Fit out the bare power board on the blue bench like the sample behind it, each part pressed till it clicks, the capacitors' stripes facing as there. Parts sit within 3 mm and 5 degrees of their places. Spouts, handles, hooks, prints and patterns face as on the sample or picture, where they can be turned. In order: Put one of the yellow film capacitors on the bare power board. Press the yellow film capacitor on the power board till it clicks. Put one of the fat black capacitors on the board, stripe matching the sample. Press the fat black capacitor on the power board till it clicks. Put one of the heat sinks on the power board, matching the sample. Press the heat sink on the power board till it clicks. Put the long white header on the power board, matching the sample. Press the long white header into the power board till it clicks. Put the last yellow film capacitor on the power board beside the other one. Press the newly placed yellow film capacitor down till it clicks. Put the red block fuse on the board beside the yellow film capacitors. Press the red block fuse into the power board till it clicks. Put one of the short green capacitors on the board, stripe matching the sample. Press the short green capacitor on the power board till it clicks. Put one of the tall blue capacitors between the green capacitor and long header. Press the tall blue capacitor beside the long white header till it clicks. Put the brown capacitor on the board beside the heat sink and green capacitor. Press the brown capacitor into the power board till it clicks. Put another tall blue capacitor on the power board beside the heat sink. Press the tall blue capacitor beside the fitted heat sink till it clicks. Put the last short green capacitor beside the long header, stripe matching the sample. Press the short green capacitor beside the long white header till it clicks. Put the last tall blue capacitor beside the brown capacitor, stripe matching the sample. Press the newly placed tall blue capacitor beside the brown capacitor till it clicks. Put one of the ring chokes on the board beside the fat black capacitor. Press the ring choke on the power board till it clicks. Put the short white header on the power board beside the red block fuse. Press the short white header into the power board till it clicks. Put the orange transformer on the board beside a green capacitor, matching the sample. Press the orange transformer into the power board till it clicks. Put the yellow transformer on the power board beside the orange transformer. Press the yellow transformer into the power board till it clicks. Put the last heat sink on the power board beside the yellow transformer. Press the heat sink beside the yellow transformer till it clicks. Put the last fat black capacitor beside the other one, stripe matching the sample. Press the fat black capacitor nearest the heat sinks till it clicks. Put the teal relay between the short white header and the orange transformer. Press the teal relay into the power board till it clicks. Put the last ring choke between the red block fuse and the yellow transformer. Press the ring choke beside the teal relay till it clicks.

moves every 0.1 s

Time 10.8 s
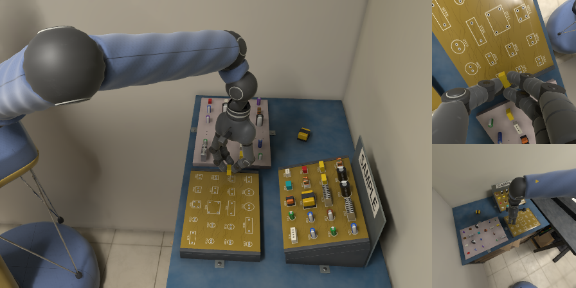C542 R512711464493600499416494554003t500486677i515513679m485510677e441586396

R507507470499501500500e497503494
R505510479
R502510488
R500505495
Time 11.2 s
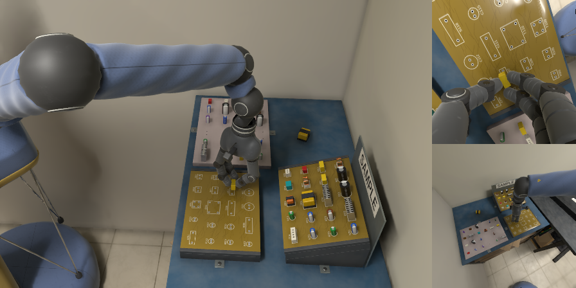C542 R515716456492600499416494554003t500486677i515513679m485510677e440588393

R498501499
hold
hold
hold
